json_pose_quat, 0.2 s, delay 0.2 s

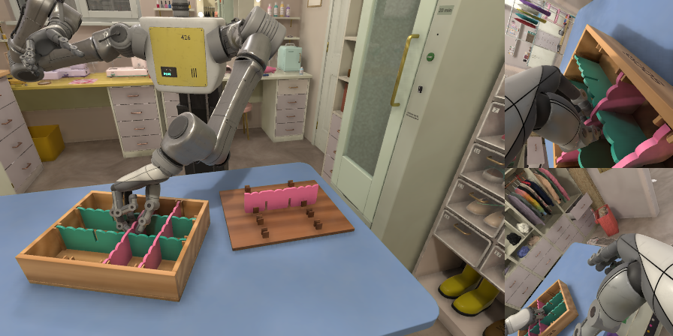R 488 -213 345, 50 75 -42, 76 -62 -20, 104, tips 9 -10 133, 25 112 135, 7 113 135, -11 113 131. L 814 139 58, 46 -3 -89, 0 100 -4, 2, tips 17 -40 134, 26 -58 136, 6 -58 135, -11 -47 60. Base. Camera 1222 444 454, -87 -12 -49, -14 99 1
{"right": {"position": [0.488, -0.213, 0.345], "rotation": [0.305, -0.784, -0.311, -0.443], "gripper": 0.104, "thumb": [0.009, -0.010, 0.133], "index": [0.025, 0.112, 0.135], "middle": [0.007, 0.113, 0.135], "ring": [-0.011, 0.113, 0.131]}, "left": {"position": [0.814, 0.139, 0.058], "rotation": [0.234, -0.007, 0.972, -0.018], "gripper": 0.002, "thumb": [0.017, -0.040, 0.134], "index": [0.026, -0.058, 0.136], "middle": [0.006, -0.058, 0.135], "ring": [-0.011, -0.047, 0.060]}, "base": [0.000, 0.000, 0.000]}

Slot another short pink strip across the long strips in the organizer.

{"right": {"position": [0.489, -0.213, 0.345]}, "left": {"position": [0.814, 0.139, 0.057], "gripper": 0.008, "thumb": [0.016, -0.036, 0.134], "index": [0.026, -0.062, 0.136], "middle": [0.006, -0.063, 0.135]}}
